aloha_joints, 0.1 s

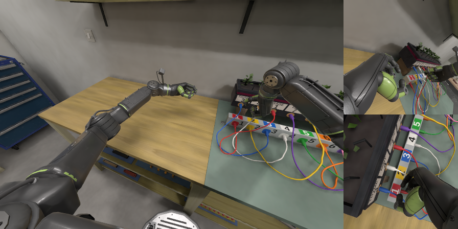R joints 81 42 -63 86 63 -102 154, 603 -260 150, 51 40 -76, -20 -80 -56, 9, tips 17 30 107, 18 64 108, 7 43 74, -10 41 65, -22 39 59. L joints 69 21 -57 52 133 -53 6, 629 -5 177, -37 -91 -22, -93 38 -1, 9, tips 18 -30 106, 18 -64 108, 6 -43 74, -10 -40 66, -21 -39 59. Torso joints 391. Base. Camera 107 16 505, 72 15 -68, 20 -98 0
[1.196, 0.360, -1.001, 0.900, 2.315, -0.920, 0.109, 0.09, 0.018, -0.030, 0.106, 0.018, -0.064, 0.108, 0.006, -0.043, 0.074, -0.010, -0.040, 0.066, -0.021, -0.039, 0.059, 1.411, 0.727, -1.108, 1.508, 1.091, -1.786, 2.687, 0.09, 0.017, 0.030, 0.107, 0.018, 0.064, 0.108, 0.007, 0.043, 0.074, -0.010, 0.041, 0.065, -0.022, 0.039, 0.059, 0.391, 0.000, 0.000, 0.000]

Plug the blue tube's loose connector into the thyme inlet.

[1.196, 0.360, -1.002, 0.901, 2.315, -0.919, 0.109, 0.10, 0.018, -0.030, 0.106, 0.017, -0.064, 0.108, 0.006, -0.044, 0.074, -0.010, -0.040, 0.066, -0.021, -0.039, 0.059, 1.406, 0.800, -1.070, 1.640, 1.135, -1.847, 2.732, 0.10, 0.016, 0.031, 0.106, 0.017, 0.065, 0.108, 0.007, 0.044, 0.073, -0.010, 0.040, 0.065, -0.021, 0.039, 0.059, 0.391, 0.000, 0.000, 0.000]
